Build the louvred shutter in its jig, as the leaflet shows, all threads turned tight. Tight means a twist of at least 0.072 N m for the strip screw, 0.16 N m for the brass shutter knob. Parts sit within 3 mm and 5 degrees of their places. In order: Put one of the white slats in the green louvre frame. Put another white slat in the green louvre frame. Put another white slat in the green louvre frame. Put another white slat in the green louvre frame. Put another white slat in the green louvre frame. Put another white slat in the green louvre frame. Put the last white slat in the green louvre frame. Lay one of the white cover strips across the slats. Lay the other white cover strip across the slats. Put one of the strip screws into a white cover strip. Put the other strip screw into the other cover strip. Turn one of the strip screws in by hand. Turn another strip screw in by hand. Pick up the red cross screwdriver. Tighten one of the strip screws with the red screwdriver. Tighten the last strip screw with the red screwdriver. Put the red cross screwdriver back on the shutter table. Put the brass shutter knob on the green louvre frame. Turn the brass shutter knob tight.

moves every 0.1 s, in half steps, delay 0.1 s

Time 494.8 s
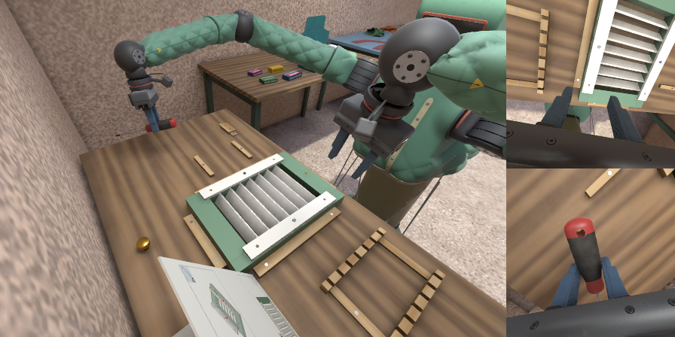C542 R418608415514598484519482404031e490548523 L548577333491599512439485578051e663533264

R426550511514454519500 L563500422483500486500e538508493
R454574508516452520500 L532500461491500492500
R480584506514462516500
R492580505507480507500 L502498501
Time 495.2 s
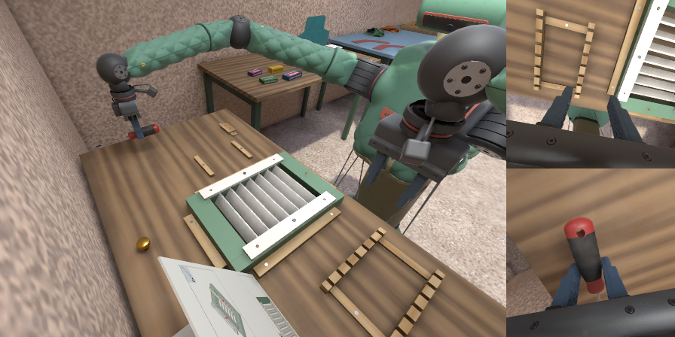C542 R402618417504600497552495415031e487552512 L560577318499600501439499579051e674534263

R499560502501494503500
R503540499
R504518500e494512480
R504506500
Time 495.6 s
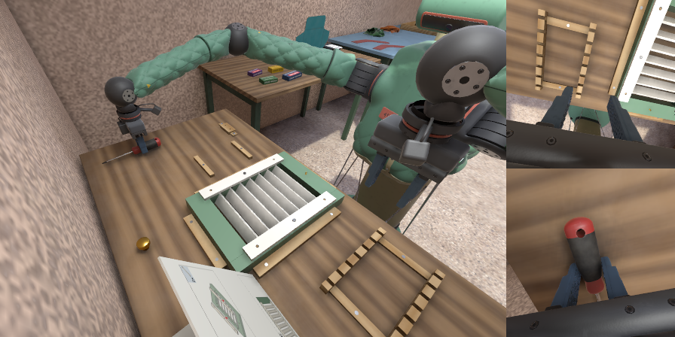C542 R401633417501600500560500420031e485557510 L560577318500600500439500579051e674534263

hold
hold
hold
hold
L501498503
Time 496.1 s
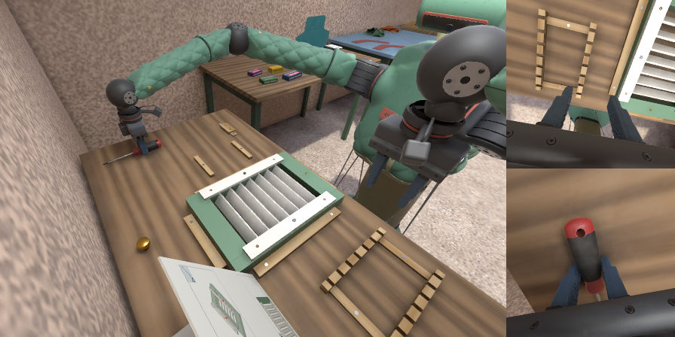C542 R401633417501600500560500420031e485557510 L560577318500600500439500579051e674534263

hold
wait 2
R502500501500500500524
hold
hold
